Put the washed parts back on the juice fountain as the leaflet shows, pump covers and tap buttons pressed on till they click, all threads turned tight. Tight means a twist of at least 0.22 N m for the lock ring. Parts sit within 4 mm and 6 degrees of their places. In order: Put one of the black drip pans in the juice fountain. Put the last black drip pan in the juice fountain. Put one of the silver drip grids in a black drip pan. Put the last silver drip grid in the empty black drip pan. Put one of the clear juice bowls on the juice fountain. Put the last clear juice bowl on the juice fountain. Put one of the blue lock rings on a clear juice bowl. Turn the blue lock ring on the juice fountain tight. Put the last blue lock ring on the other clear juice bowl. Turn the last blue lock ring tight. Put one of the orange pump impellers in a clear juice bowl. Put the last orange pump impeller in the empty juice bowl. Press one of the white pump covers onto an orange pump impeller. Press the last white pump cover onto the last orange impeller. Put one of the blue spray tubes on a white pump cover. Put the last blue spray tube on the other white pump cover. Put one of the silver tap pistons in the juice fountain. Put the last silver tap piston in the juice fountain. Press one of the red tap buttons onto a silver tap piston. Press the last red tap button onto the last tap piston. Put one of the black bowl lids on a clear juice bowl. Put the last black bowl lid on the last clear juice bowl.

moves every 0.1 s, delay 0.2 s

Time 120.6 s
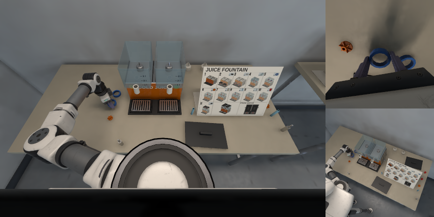C558 R415675368509600505450500587057e416595278 E500558

R500479500
R500489500
hold
R500500500
hold
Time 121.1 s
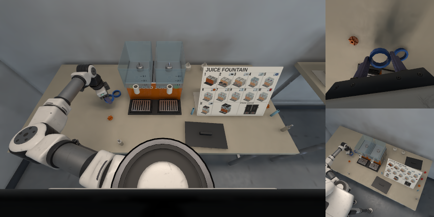C558 R415663368509599505450500587057e414588277 E500558

R500498500
R500487500
R500473500
R500460500
R500452500
R500449500
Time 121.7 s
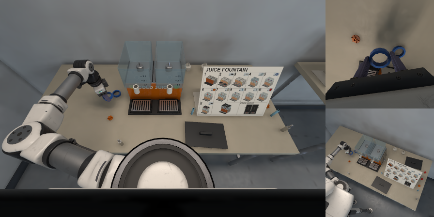C558 R415655368509599505450500587057e413585277 E500558

R500448500
R500448500
R500448500
R500448501500499500500
R502448501500498500500
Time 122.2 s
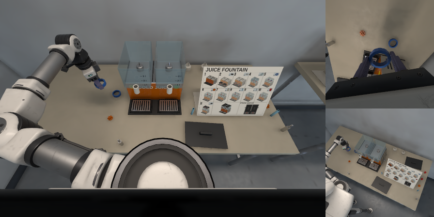C558 R415627369509599505450500587057e412571275 E500558

R507449503500496500500
R514452506500493500500
R525461511500486500500
R535471515500480500500
R542484518500476500500
